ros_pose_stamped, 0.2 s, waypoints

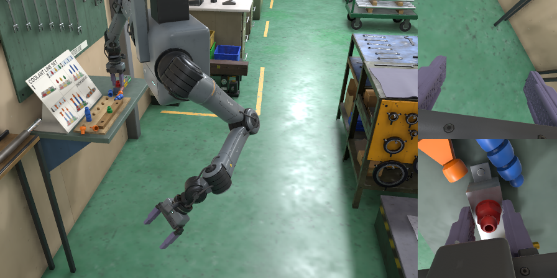R 108 -804 851, 0 0 -100, 85 -53 0, 36. L 196 379 818, 66 -7 -74, 26 -91 32, 94. Base. Camera 367 1333 1791, -30 -79 -53, -93 36 -1
right_pose: {position: {x: 0.1082, y: -0.8039, z: 0.8512}, orientation: {x: -0.875, y: -0.484, z: -0.001, w: 0.000}}
right_gripper: {position: 0.0363}
left_pose: {position: {x: 0.1958, y: 0.3788, z: 0.8177}, orientation: {x: 0.916, y: 0.182, z: 0.342, w: 0.104}}
left_gripper: {position: 0.0940}
base: {forward: 0.0000, left: 0.0000, turn_left: 0.000}

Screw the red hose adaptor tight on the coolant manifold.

right_pose: {position: {x: 0.1084, y: -0.8038, z: 0.8511}, orientation: {x: -0.738, y: -0.675, z: -0.001, w: 0.000}}
